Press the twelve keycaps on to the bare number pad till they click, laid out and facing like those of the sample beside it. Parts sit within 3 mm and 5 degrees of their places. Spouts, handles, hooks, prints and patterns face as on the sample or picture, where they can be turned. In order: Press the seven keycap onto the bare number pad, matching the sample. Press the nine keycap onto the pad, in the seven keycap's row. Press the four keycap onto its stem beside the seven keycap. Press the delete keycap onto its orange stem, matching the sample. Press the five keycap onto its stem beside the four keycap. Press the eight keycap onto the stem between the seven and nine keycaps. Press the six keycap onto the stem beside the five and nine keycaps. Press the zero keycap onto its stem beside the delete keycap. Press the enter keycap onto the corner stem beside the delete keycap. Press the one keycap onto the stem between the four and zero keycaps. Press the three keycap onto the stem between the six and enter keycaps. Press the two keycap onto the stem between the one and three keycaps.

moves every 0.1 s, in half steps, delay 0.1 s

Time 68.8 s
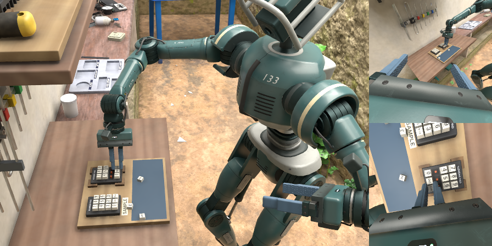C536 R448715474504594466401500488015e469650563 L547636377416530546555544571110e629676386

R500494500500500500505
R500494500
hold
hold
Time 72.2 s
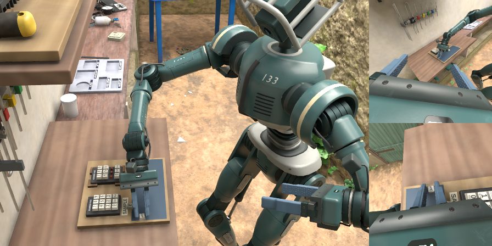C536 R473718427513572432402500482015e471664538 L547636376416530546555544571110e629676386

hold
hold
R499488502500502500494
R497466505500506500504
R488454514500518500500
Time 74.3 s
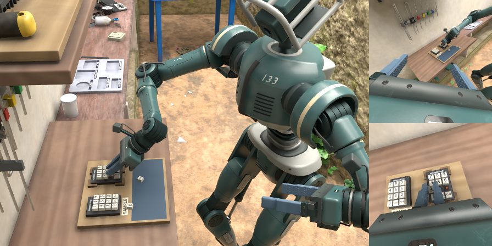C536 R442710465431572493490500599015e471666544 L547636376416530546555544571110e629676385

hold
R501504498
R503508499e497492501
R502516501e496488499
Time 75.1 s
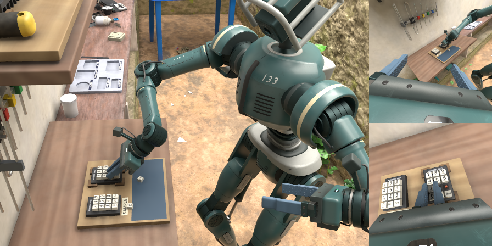C536 R443714465430571494490500600015e470664543 L547636376416530546555544571110e629676385

R500534500
R500536500
hold
hold
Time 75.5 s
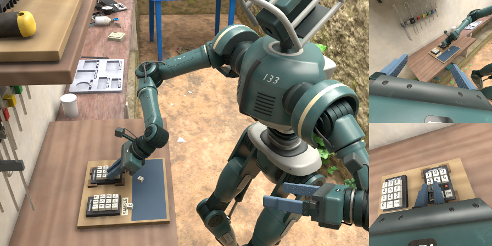C536 R443714465429570494491500600015e471665543 L547636377416530546555544571110e629676386

hold
R500514500
R500498500500498493510
R500494500500498493505
R500490500499500497506
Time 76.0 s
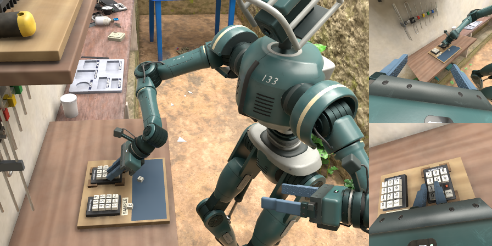C536 R443714465431572493490500599025e470664543 L547637376416530546555544571110e629676385

R501480498
R506470492501502496500
R518478473501504488500
R531494453502506479500
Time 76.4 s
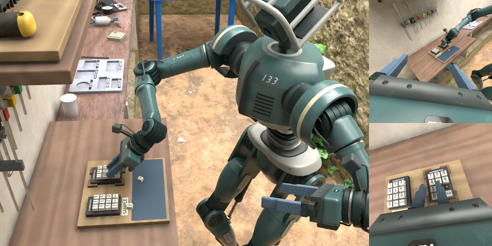C536 R444710463434575494492500600026e470662540 L547636376416530546555544571110e629676385

R543502435502510472500
R550502425502512468500
R553506420502512465500
R551510423501512467500
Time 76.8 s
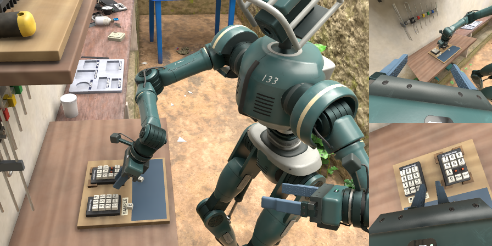C536 R454710448453588500500500600026e474663523 L547636376416530546555544571110e629676385

R540512440499510473500
R528510461498506482500
R513506480498502492500
hold
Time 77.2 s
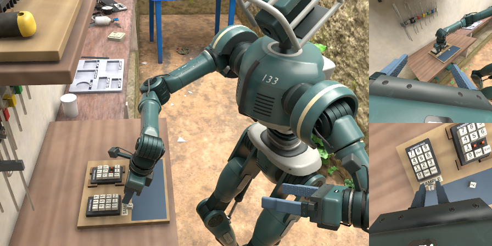C536 R461712438466594502505500600026e479663512 L547636376416530546555544571110e629676385

R500502500500500500500
hold
R500500500
hold
R500508500
R500522500
R499532502
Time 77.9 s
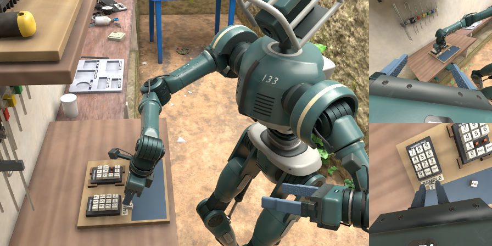C536 R461713438466594502505500600026e479664512 L547636376416530546555544571110e629676385

R500528500
R500520500
hold
R500504500500500500483
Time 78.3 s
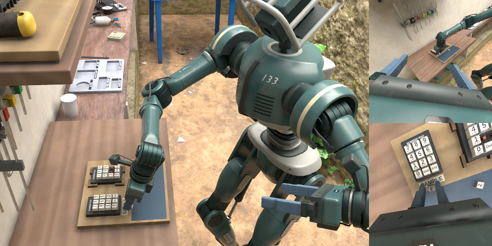C536 R461719438466594502505500600026e480666512 L547636376416530546555544571110e629676385

hold
hold
hold
hold
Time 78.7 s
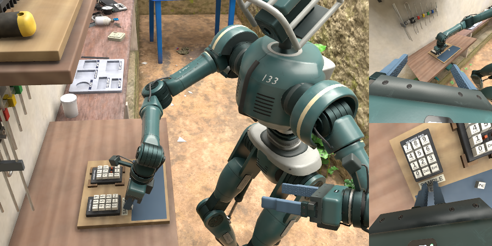C536 R461719438466594502505500600015e480666512 L547636376416530546555544571110e629676385

hold
R501488503500496500500
R499466504500490500504
R494456508500476500500
R488462514500454500500
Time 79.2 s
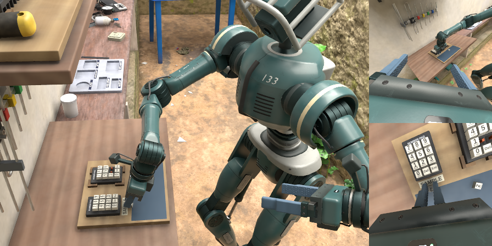C536 R461716439466594501502500600015e479665513 L547636376416530546555544571110e629676385

R486478522500434500500
R484490528500418500500
R485498531500408500500
R485500531500404500500
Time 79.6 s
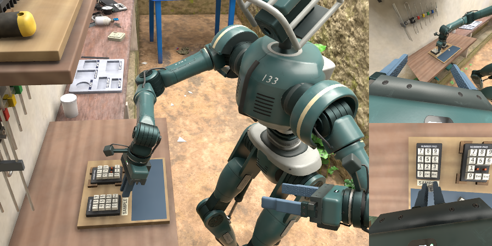C536 R458710444470594483450500586015e471661531 L547636376416530546555544571110e629676385

R486502532500404500500
R486500532500404500500
R487500534500404500500
R486500536500404500500
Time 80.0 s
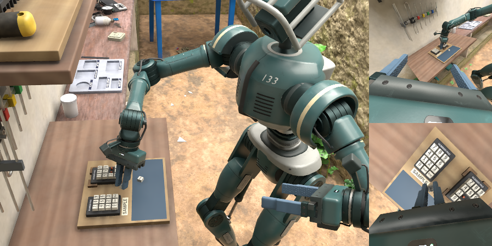C536 R455710451489594468405500533015e469660544 L547636376416530546555544571110e629676385

R486500536500404500500
R486500539500404500500
R486500539500404500500
R485500541500404500500
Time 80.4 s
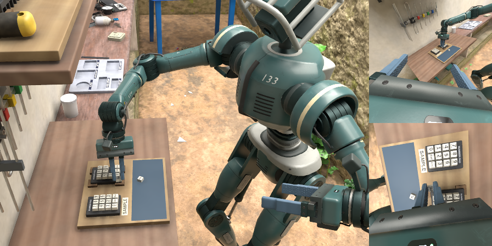C536 R452710459513594468407501464015e469659547 L547636376416530546555544571110e629676385

R485500541502404501500
R484500542501402503500
R484500542499402502500
R483502544500404500500
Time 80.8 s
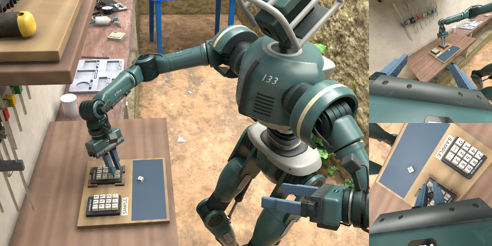C536 R449710467529594482446501416015e468657543 L547636376416530546555544571110e629676385

R483504539502416501500
R487504530502438501500
R492502516500462500500
hold
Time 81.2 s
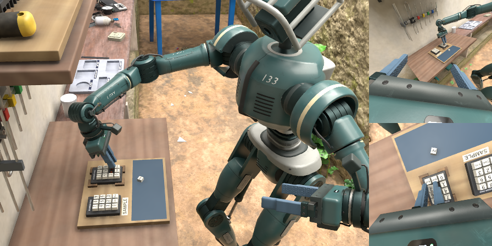C536 R445711475535594502502501400015e468654536 L547636376416530546555544571110e629676385

R499502502
hold
hold
R503504499500498500500
R503508499
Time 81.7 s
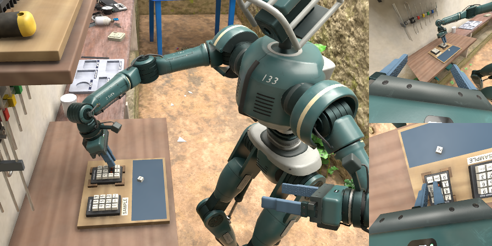C536 R445711476535594504509501400015e469654535 L547636376416530546555544571110e629676385

R503514499
R500520500
R500522500
R500520500
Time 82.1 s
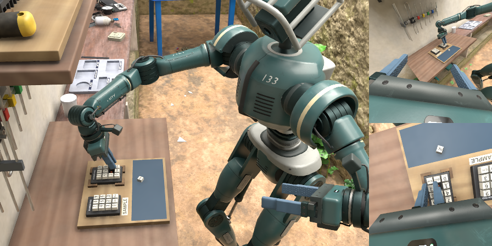C536 R445714476535594504510501401015e469655535 L547636376416530546555544571110e629676385

R500522500
R500530500
R500532500502500501500
hold
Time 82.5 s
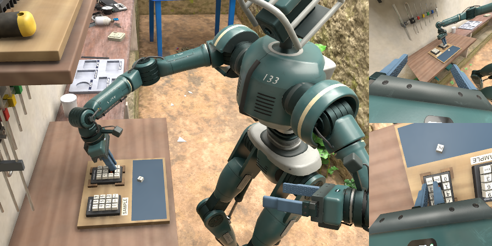C536 R446715476535594504510500401015e469656534 L547636377416530546555544571110e629676386

hold
R499512502
R499498502500500500510
R500494500500500500505
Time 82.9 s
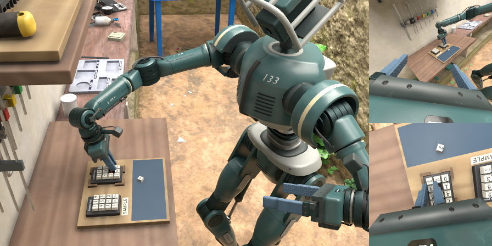C536 R445715476534594504511501401015e469656534 L547636376416530546555544571110e629676386

hold
hold
R500496500500502500507
R503484499
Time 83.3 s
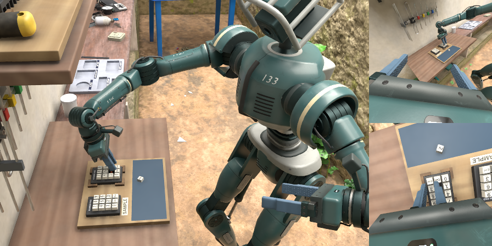C536 R446715476534594504510501401020e469656535 L547636376416530546555544571110e629676385

R509470497501506496500
R532476488499520483500
R558490478498536470500
R585502470496552459500
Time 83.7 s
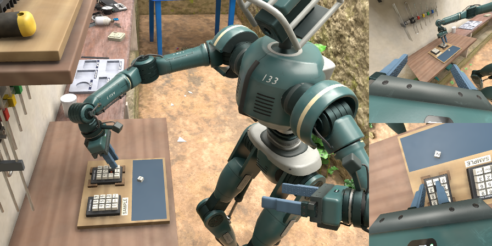C536 R449710474539592502503500400027e469655536 L547636376416530546555544571110e629676385

R594506467492558454500
R578508473491548460500
R552508479492534473500
R527504489494518487500
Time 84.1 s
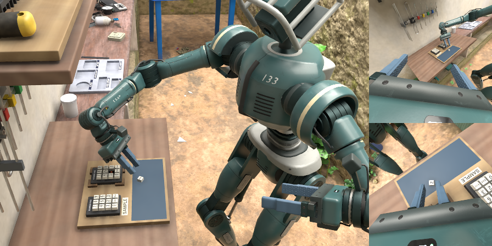C536 R466711468561576479466501406027e470665545 L547636376416530546555544571110e629676385

R509502497
hold
hold
R500516500
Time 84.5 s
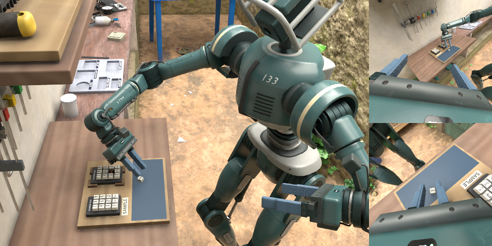C536 R470712467563572472459500409027e471667548 L547636376416530546555544571110e629676385

R500530500
R500532500
R501524498500500500500
R501514498
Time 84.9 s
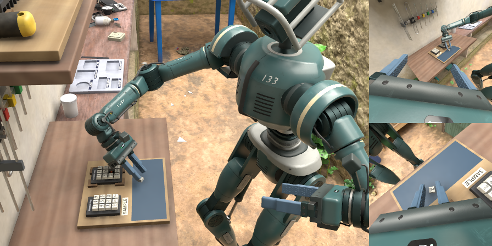C536 R470716467564572472459500409027e472669547 L547636376416530546555544571110e629676385

R500506500500500500483
R500502500
hold
hold
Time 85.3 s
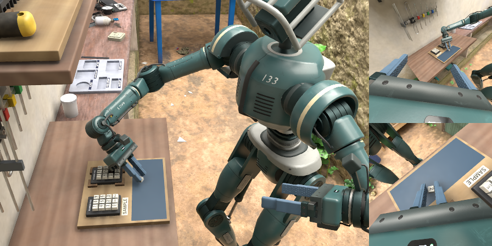C536 R470718466564572472459501409016e472670546 L547636376416530546555544571110e629676385

R500496500
R496476499500506500500
R489458502500514500495
R474458502500532500500
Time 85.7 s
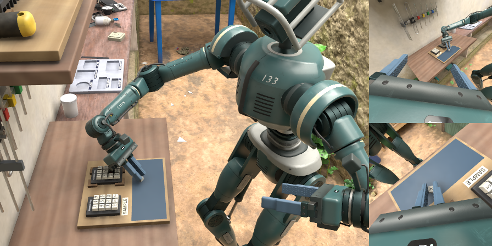C536 R469715466563572470456501410014e472668549 L547636376416530546555544571110e629676385

R457470503500550500500
R442484505498568499500
R431496507498582499500
R427500509500586500500
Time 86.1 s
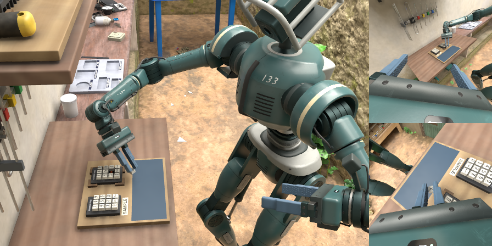C536 R461710467549572451429501429014e472667558 L547636376416530546555544571110e629676385

R428502507500584500500
R443502506500566500500
R463502504500544500500
R480500501500524500500
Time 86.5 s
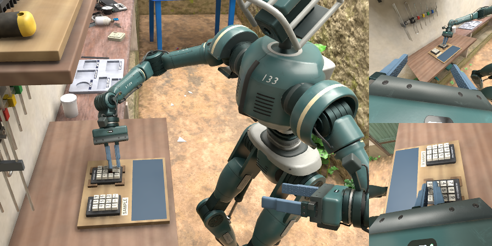C536 R446710469511572432401500484014e475666573 L547636376416530546555544571110e629676385

hold
hold
hold
hold
R500504500
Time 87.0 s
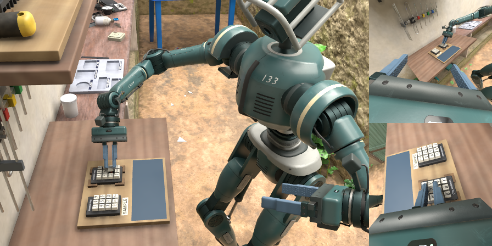C536 R444710469507572431400500491014e476666573 L547636376416530546555544571110e629676385

R500508500
R500514500
R500516500
R500512500
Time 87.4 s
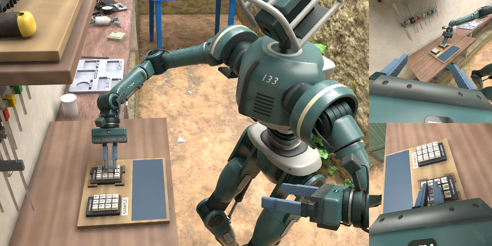C536 R444712469507572431400500490014e476667573 L547636376416530546555544571110e629676385

R500506500500500500510
R500502500500500500505
hold
R500500500
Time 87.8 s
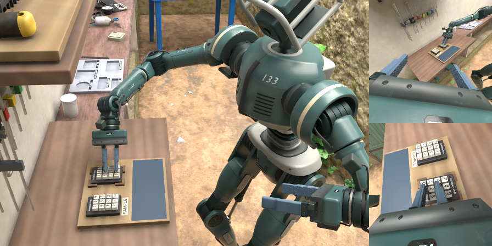C536 R444713469507572431400500490022e476667573 L547636376416530546555544571110e629676385

R500498500
R500492500
R500486500
R500486500
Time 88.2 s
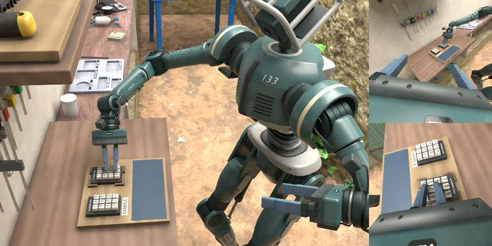C536 R444713469507572431400501490019e476667573 L547636376416530546555544571110e629676385

hold
hold
hold
R500500500500500500481
hold
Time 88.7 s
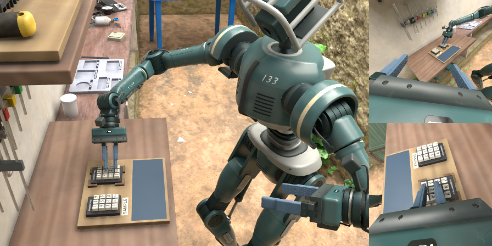C536 R444711469507572431400500491019e476666573 L547636376416530546555544571110e629676385

hold
hold
hold
hold
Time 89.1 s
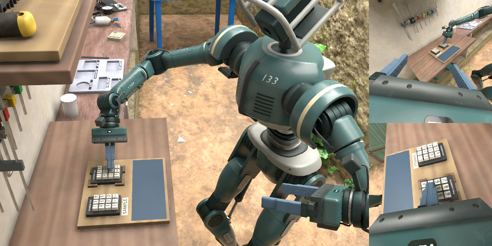C536 R444711469507572431400500491000e476666573 L547636376416530546555544571110e629676385

R500504500
R500508500
R500514500500502500500
R500518500
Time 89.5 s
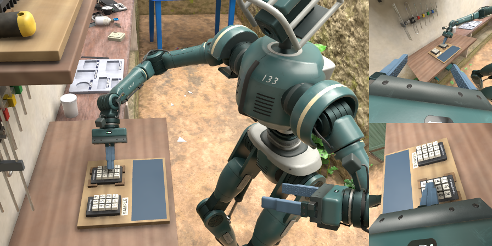C536 R444712469507572431400500491000e476667573 L547636376416530546555544571110e629676385

R500522500
R500524500
R500528500
hold
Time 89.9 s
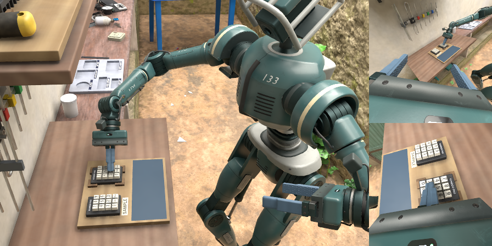C536 R444714469506571430400500492000e476668573 L547636377416530546555544571110e629676386

hold
hold
R502506501
R502488501
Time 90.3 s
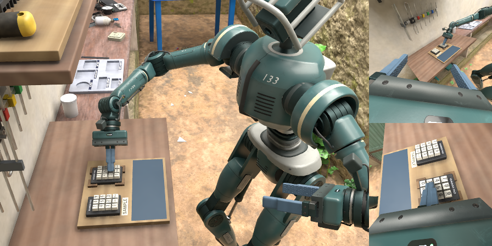C536 R444714469506571430400500491000e476668573 L547636377416530546555544571110e629676386

R502474501
R504462505500500500540
R517442528500500500540
R532416553498498499540e513454564
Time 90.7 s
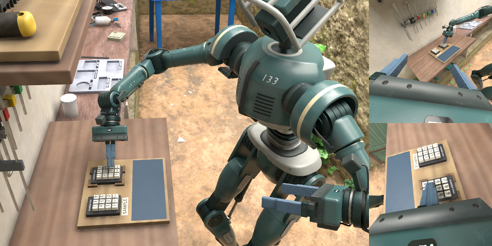C536 R445708470506572431400501491003e476666574 L547636376416530546555544571110e629676385

R541400568497498501540e522442579
R542404567497500501540e528450574
R527438542498500499535
hold
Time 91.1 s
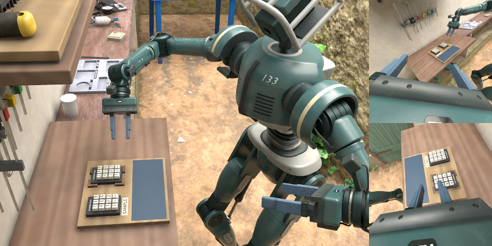C536 R453687484506571430400500492044e481654590 L547636376416530546555544571110e629676385

R502498501
hold
hold
hold
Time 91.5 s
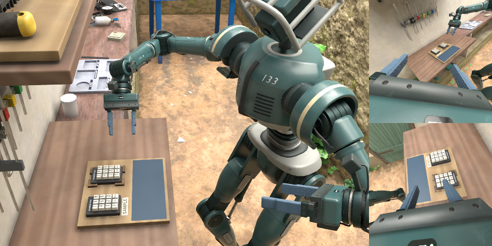C536 R453687484507571430400500491061e481654590 L547636376416530546555544571110e629676385

hold
hold
hold
hold
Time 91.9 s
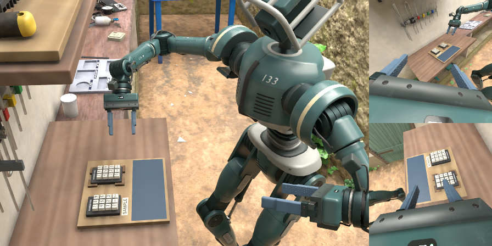C536 R453687484507571430400501491061e481654590 L547636376416530546555544571110e629676385

hold
hold
hold
hold
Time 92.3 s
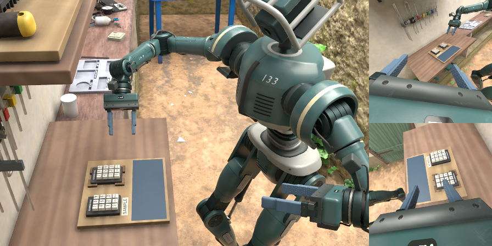C536 R453687484507571430400501491061e481654590 L547636376416530546555544571110e629676385

done
